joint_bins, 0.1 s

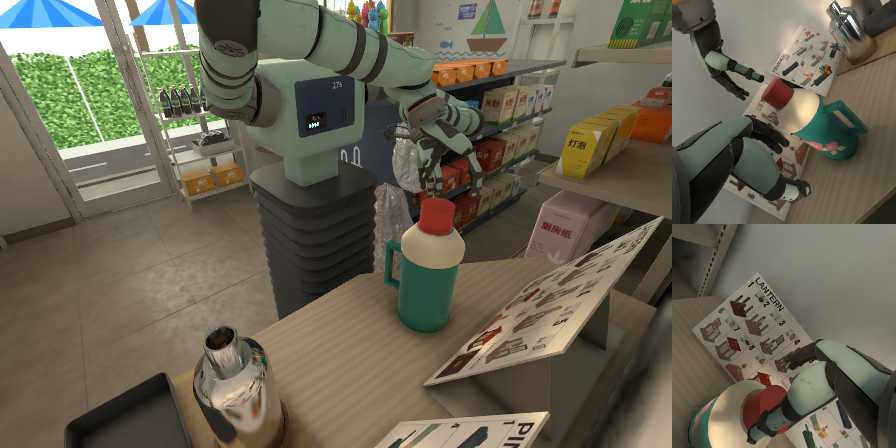R joints 112 45 -97 111 -131 77 -110, 464 -25 317, 0 0 -100, 100 9 0, 81, tips 13 -9 104, 18 88 105, 3 87 105. L joints 46 48 -50 143 62 -101 85, 356 70 238, 20 -6 -98, -81 55 -20, 49, tips 13 -9 105, 18 -70 106, 4 -70 105. Torso joints 392. Base. Camera 746 -506 559, -68 52 -53, 63 78 -4

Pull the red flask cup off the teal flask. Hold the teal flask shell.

127 132 128 130 128 126 126 255 128 128 128 128 128 128 128 128 128 135 110 118 125 126 113 128 156 128 128 128 128 128 128 128 128 128 128 128 128 128
